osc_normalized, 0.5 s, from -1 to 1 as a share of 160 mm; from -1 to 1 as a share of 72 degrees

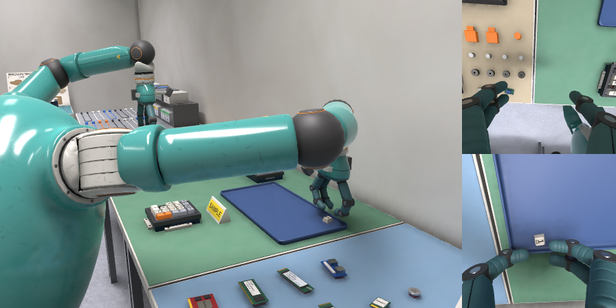R 577 -375 26, -1 0 -100, 42 91 0, 27, tips 0 -23 130, 12 22 131, -12 21 131. L 473 186 171, 1 0 -100, -41 -91 0, 97, tips 0 58 145, 12 -57 146, -12 -57 147. Base. Camera -238 -799 417, 71 65 -26, 67 -74 -3

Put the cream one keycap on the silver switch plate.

[-0.001, 0.002, -0.044, 0.000, 0.000, 0.007, 0.72, 0.000, 0.028, 0.000, 0.000, -0.038, 0.001, 0.000, -0.030, -0.003, 0.000, 0.000, 0.000, 0.000, 0.000, 0.000, -0.55, 0.000, 0.000, 0.000, 0.000, 0.000, 0.000, 0.000, 0.000, 0.000, 0.000, 0.000, 0.000]
